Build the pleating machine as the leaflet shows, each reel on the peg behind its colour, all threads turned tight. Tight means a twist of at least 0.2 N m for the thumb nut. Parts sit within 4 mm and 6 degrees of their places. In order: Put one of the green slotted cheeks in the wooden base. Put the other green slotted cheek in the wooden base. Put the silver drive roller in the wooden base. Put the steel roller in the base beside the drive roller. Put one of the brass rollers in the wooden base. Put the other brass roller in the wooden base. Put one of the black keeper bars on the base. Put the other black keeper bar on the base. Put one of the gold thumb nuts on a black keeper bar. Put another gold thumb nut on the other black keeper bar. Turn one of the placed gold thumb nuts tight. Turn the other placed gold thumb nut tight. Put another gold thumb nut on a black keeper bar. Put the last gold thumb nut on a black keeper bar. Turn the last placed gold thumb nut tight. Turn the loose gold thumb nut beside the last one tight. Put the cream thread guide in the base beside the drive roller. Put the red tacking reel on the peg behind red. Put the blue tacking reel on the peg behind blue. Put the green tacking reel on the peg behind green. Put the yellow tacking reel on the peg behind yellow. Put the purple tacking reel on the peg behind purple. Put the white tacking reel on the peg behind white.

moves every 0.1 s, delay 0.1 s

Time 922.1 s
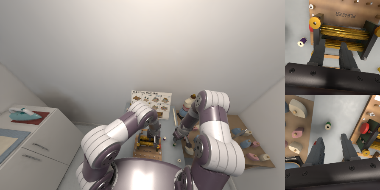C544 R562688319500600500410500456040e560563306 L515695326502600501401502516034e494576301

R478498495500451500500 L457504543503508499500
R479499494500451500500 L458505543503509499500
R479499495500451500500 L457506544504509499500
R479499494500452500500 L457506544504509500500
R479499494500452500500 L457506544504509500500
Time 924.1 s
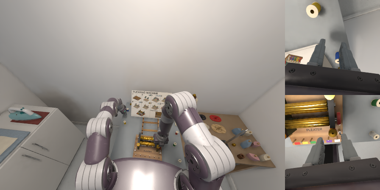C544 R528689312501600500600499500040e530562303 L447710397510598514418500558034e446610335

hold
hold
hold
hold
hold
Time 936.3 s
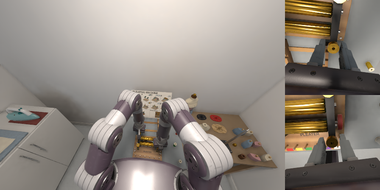C544 R528700310500600500600500503034e529574305 L491700339500600500400500507034e482576320

R500500500500499500500 L500500500500441500500
R500499500500498500500 L500500500500441500500
L500499499500442500500
R499499499500499500500 L500499499500440500500
R499499498500499500500 L500499499500440500500
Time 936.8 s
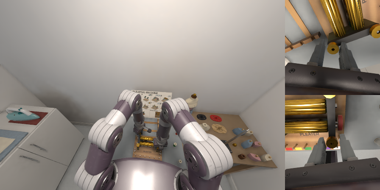C544 R528701310500600500600500505034e529574305 L491700339500600500446500416034e482577321

L500499499500441500500
R500500499500499500500 L500499499501442501500
R500500499500498500500 L500499499501441501500
L500499499500442500500
R500499499501505500484 L500499499500452500484
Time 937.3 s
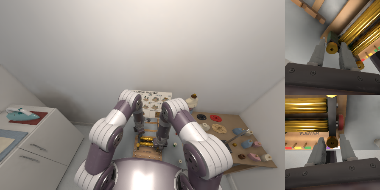C544 R528701310500600500600500507034e529574305 L491700339500600500548500412034e482576321

R500499499500527500500e499500506 L500499499500494500500e500500499
R500499499500549500500 L500500497500537500500
R500499499500559500500e499500504 L500500497500558500500e500501499
R501499499500562501500 L499500498500563500500
R501499499500561501500 L499500498500563500500
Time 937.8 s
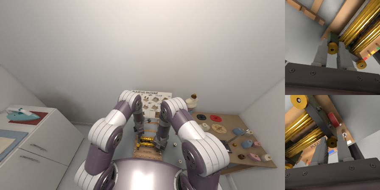C544 R527701310500600500581500442025e528574307 L491701339500600500521500402024e482577320

R501499499500561500500 L499500499500563500500
R501499499499561500500 L499500499500562500500
R501499498499562500500 L499500500500563500500
R501499498499561500500e499500503 L500500501500562500500e500501500
R501499498499561500500 L500500501500562500500
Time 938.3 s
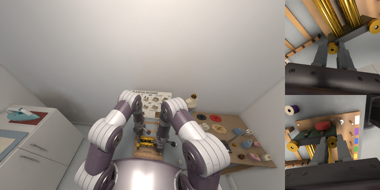C544 R528701311500600501483501401024e528574307 L491701339500600500421500439024e482577321

R501499498499562501500 L500500501500563500500
R500499498499562501500 L501500502500563500500
R500499498499561501500 L501500502500563499500
R500500498500562501500 L502500502501563499500
R500500498500561501500 L502500501501562499500
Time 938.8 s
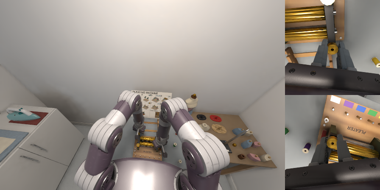C544 R528702310500600500404500473024e529575307 L490701339500600499411500545024e482577321

R500500498499561501500 L502500501500563499500
R500500498499561501500 L502500500500562499500
R500499498500561501500 L502500499500562499500
R500499498500561501500 L502500499500562499500
R500499498500561501500 L502500499500563499500
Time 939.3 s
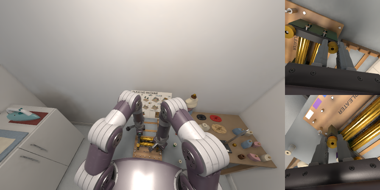C544 R528702310500600500433500574024e528575307 L490701339499600500500500600023e482577320

R500500498500562501500 L502500499500564499500
R500500498500562501500 L502500499500563499500
R500500498500562501500 L502500499500562499500
R500500498500561501500 L502500499500562499500
R500499498500561501500 L502500499500563499500
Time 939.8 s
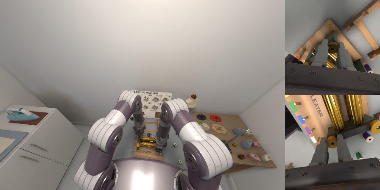C544 R528702310500600500539500592024e529575305 L490701339500600500591500542023e482577320

R500499498500555500500 L502500499500557499500
R500499498500534500500 L502499499500536500500
R500499498500513500500
hold
hold
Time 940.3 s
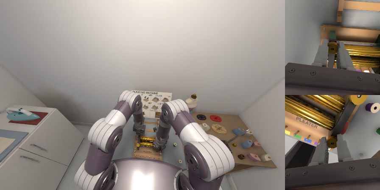C544 R528702310500600500586500551024e529575304 L490701339499600500598501480023e482577320

L500499499500500500500
hold
hold
hold
R500499498500475500511e499500508 L501499499500476499511e500500499
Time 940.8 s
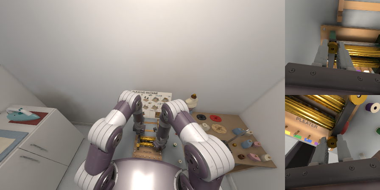C544 R528702310500600500586500551024e529575304 L490701339499600500598501480023e482577320

R500499498500450500500 L502499499500451499500
R500500499500439500500 L502499499500441500500
R500500500501438500500 L500500498500439500500
R500499499501438500500 L500499499500438500500
R500499499500439499500 L500499499500439500500
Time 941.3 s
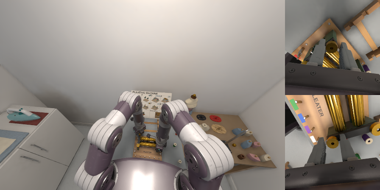C544 R528703310500600500513500599035e529576305 L491702339500600500577500564034e482578320

R500499499500439499500 L500500499500439501500
R500499499500440500500 L499500499500439501500
R500500499500439500500e500500505 L500499499500438500500
R500500499500440500500e500501499 L500499500500439500500
R500499499501439499500e501500497 L500499499500439500500
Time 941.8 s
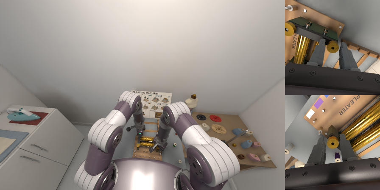C544 R528702310500600500416500554035e530576302 L491702339500600500476500597034e482578320

R500499498501439499500e500500499 L500499499501439500500
R500499499500439499500e500500501 L500499499501439500500
R500499499500439500500e500501502 L500499499500438500500
R500500500500440500500e501501501 L500500499500439500500
R500500499500440499500e500501500 L500500500500438500500
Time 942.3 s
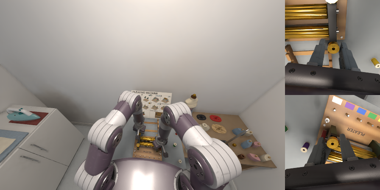C544 R528702310500600500415500447035e530575301 L491702339500600500402500520034e482578320

R500499499501440499500e499500500 L500499499500439500500
R499499499501439500500 L499499499500438500500
R499499499500439500500 L499499499500439500500
R500499498500439499500 L500499499500438500500
R500500499500439499500 L500499499500438500500
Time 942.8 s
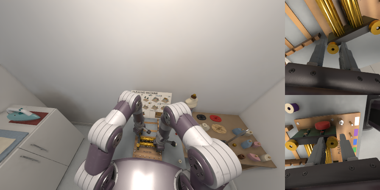C544 R528702310500600500509500400035e530575301 L490701339500600500439500421034e482578321

R500500499501439500500 L500499499500439500500
R500499499501439500500 L500499499500439500500
R500499499500448500484 L500500498500447501484
R500499499500489500500 L500500499500488501500
R500500498500534500500 L500499499500534500500
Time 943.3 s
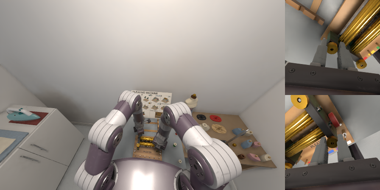C544 R528702310500600500589500455025e530575301 L491701339500600500534500406025e482578321

R500500499500557500500 L500499498500558499500
R501500498500559500500 L499499499500559499500
R501500498500547500500 L499499499500546500500
R501500498500531500500 L500499500500530500500
R501500498500523500500 L500499500500522500500
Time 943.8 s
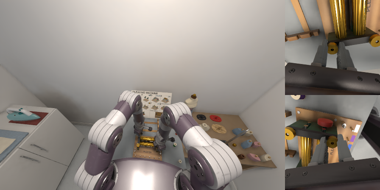C544 R528702311500600501523501403025e530575301 L491701339500600500451500413025e482578321

R501500498500521500500 L500499500500520500500
R501500498500520500500 L500499500500520500500
R501500498500523500500 L500499501500523500500
R501500498500537501500 L500499501500537500500
R501500498499552501500 L500499501501552500500
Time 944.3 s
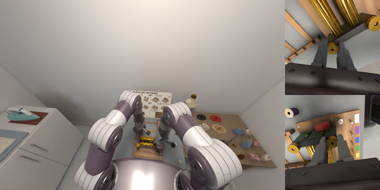C544 R528702311500600501481501402025e530575301 L491701338500600499419500441025e482578321

R501500498499559501500 L501499501501559499500
R501500498499562500500 L501499501500561499500
R501500498499561500500 L501499501500561500500
R501500498500561501500 L502499501501562499500
R500500498500561501500 L502499501501562499500
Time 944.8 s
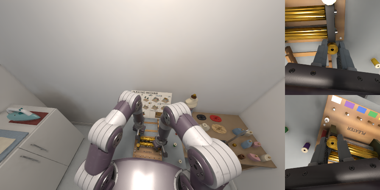C544 R528702311501600500404501471025e530575301 L490702338499600499410500543025e482578321

R500500498500561501500 L503499501500561499500
R500500498500561501500 L503499501500561499500
R500500498500561502500 L504500500500562499500
R500500498500560502500 L504500500501561499500
R500500498500561501500e499500504 L504500499500562499500e501501501
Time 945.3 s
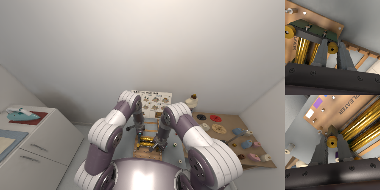C544 R528702310500600500432500573025e531576300 L490702339499600500500500600025e482578320

R500500498500561501500 L503499499500561499500e502501501
R500500498501561501500 L503499499500561499500
R500500498500561501500 L503500498500562499500
R500500498500560500500 L503500498500561499500
R500500498500560500500 L503500498499561499500
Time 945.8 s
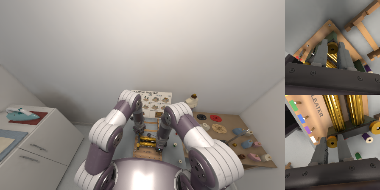C544 R528701310500600500537500593025e531575300 L490701339499600500590500543025e482577321

R500500499500556500500 L502500498499557499500
R500500499500536500500 L502499498500537499500
R500500499500514500500
hold
L502499498500500500500
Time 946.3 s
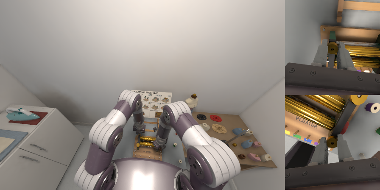C544 R528701310500600500586500551025e530575301 L490701339500600500598500479025e482577321

hold
hold
L500499499500500500500
hold
hold
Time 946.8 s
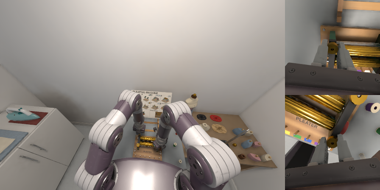C544 R528701310500600500586500551025e530575301 L490701339500600500598500478025e482577321

hold
R500500499500475500510 L501499498500474500510
R500500499500450500509 L501499498500449500509
R500500499500438500500 L502499498500438500500
R500499498500437500500 L502499498500437500500
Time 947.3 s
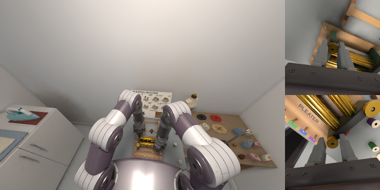C544 R528701310500600500554500584034e530575301 L490701339500600500597500524025e482577321

R501499498501439500500 L502500498500438500500
R501499499501440500500e503501493 L501500498500438500500e500501502
R500499500500440500500e506503485 L500499499500439500500e500500503
R500499500500439499500 L500499499500439500500
R499499499500439499500 L500499499500439500500
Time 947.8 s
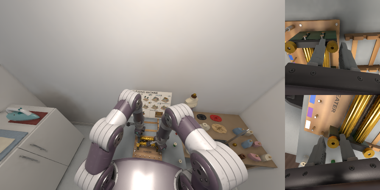C544 R528700310500600500448500585034e531574298 L491700339500600500521500598034e482576321

R499499500500438500500 L500499500500438500500
R500500500500439500500 L499500500500438501500
R500500499500439500500 L499500499500438501500
R500499498500439499500 L500499498500439500500
R500499498501439499500 L500499498500438500500
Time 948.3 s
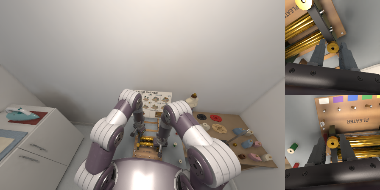C544 R528700310500600500401500490034e530574301 L490700339500600500421500561034e482576321

R500499499501439500500e500500500 L500499499500438500500
R500500500500440500500 L500499499501439500500
R500500500500439499500 L500499500501438500500
R500500499501439499500 L500500499500438500500
R499499499501439499500 L500499499500438500500
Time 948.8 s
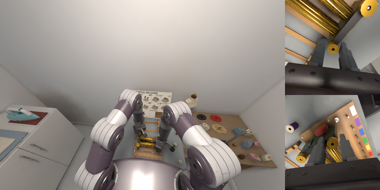C544 R528701310500600500466500406034e530575301 L491701339500600500411500455034e482577322

R500499499500439499500 L500499499500439500500
R500499499500439499500 L500499499500439500500
R500499499500439500500 L500499500500439500500
R499499499501440500500 L500499499500439501500
R500499499501448500485 L500500499500447501485
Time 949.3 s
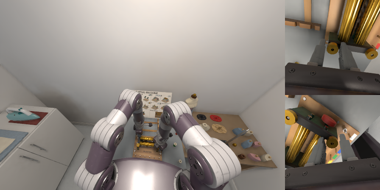C544 R528701310500600500570500429034e530575301 L491701339500600500501500400034e482577322

R500499499500488500500 L500500499501488500500
R500500499500534500500 L499499499501534499500
R501500499500558500500 L499499498500557500500
R501500499500562500500 L499499499500562500500
R501500499500563500500 L499499499500562500500
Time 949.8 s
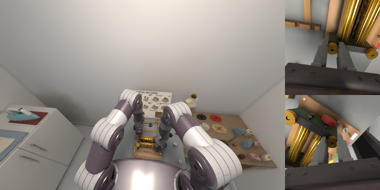C544 R528701310500600501551501414024e530575301 L491701339500600500478500402025e482577322

R501500499500562501500 L499499500500561500500
R501500498500563501500 L500499500500563500500
R501500498499563501500 L500499501500563500500
R501500498499562501500 L500499501500562500500
R501500498499563500500 L501499501500563500500
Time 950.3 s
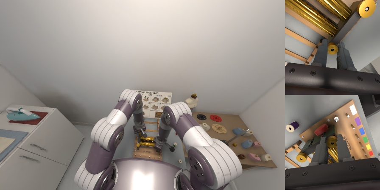C544 R528701311500600501445500417024e530575301 L491701338500600500403500477025e483577322

R501500498499561500500 L501499502500562499500
R501500498500561501500 L502499502500562499500
R500500498500561501500 L502499501501562499500
R500500497500561501500 L503499501501562499500
R500500497500560501500 L503499501501562499500
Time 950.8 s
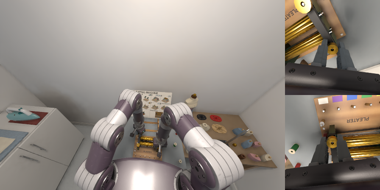C544 R528701310501600500401500514024e531575300 L490701338499600499437500578025e482577322

R500500498500561501500 L504499500500563499500
R500500498500560501500 L504499500500561499500
R500500498500561501500 L504499499500562499500
R499500498500561501500 L504499499500562499500
R499500498500561501500 L504499498500562499500
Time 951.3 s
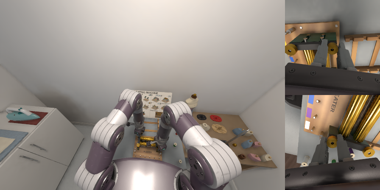C544 R528701310500600500470500595024e531575301 L490701339499600500543500590025e483577322

R499500498500561501500 L504499498499562499500
R499500498500560501500 L503499498499562499500
R499500499500561502500 L503499497499563499500
R499500499500556502500 L503499497500557499500
R500500499500536501500 L502499497500537499500
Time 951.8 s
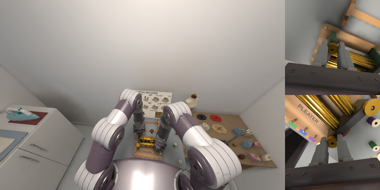C544 R528701310500600500573500569024e530575301 L490701339499600500600501501025e483577322

Re504503489 Le497502495
Re504503489
Re504503489
Re504503488
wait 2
L500499499500500500500
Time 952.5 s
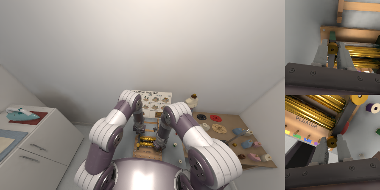C544 R528701310500600500586500552024e530575301 L490701339500600501598501479025e482577321

hold
hold
hold
R500500499500475500511 L501499498499476500510
R500500499500451500500 L501499497499451500509
R500499499500440500500 L501499497500439500500
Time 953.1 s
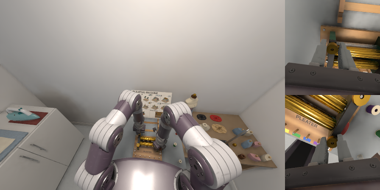C544 R528701310500600500578500563035e530575301 L490701339500600500600500492035e482577321

R499499499501439500500 L500499499501439500500
R499499499501439500500 L500499499501439500500
R499499499500439500500 L500499499500439500500
R500499499500439499500 L500500499500438500500
R500500500501439499500 L500500500500438500500
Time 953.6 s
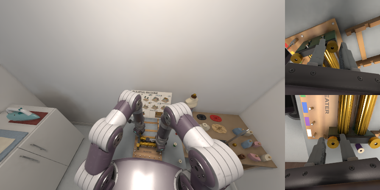C544 R527701310499600500478500598035e530575300 L491701339500600500552500586034e482577321

R500500500501440500500e503502492 L500499499500439500500e500501501
R500499499500440500500 L500499499500439500500
R500499498500440499500 L500499498500439500500
R500499499500439499500 L500499499500439500500
R500500499500440500500 L499500500500439500500
